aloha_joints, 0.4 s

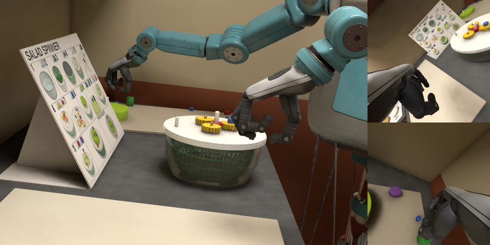R joints 2 54 42 49 21 -57 29, 233 -838 51, 0 -1 -100, 18 -98 1, 13, tips 17 27 107, 17 67 108, 7 43 74. L joints 61 13 -43 74 57 -76 -16, 571 47 175, 0 0 -100, -57 82 0, 10, tips 18 -29 107, 18 -65 108, 7 -44 74. Torso joints 426. Base. Camera 1218 541 402, -67 -70 -25, -74 66 11
[1.064, 0.232, -0.759, 1.287, 0.987, -1.323, -0.282, 0.10, 0.018, -0.029, 0.107, 0.018, -0.065, 0.108, 0.007, -0.044, 0.074, 0.029, 0.946, 0.729, 0.854, 0.374, -0.992, 0.500, 0.14, 0.017, 0.027, 0.107, 0.017, 0.067, 0.108, 0.007, 0.043, 0.074, 0.426, 0.000, 0.000, 0.000]

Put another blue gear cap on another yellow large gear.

[1.064, 0.232, -0.759, 1.288, 0.987, -1.323, -0.281, 0.10, 0.018, -0.030, 0.107, 0.018, -0.065, 0.108, 0.007, -0.044, 0.074, 0.122, 0.930, 0.658, 0.683, 0.355, -0.852, 0.474, 0.14, 0.017, 0.027, 0.107, 0.017, 0.066, 0.108, 0.007, 0.043, 0.074, 0.426, 0.000, 0.000, 0.001]
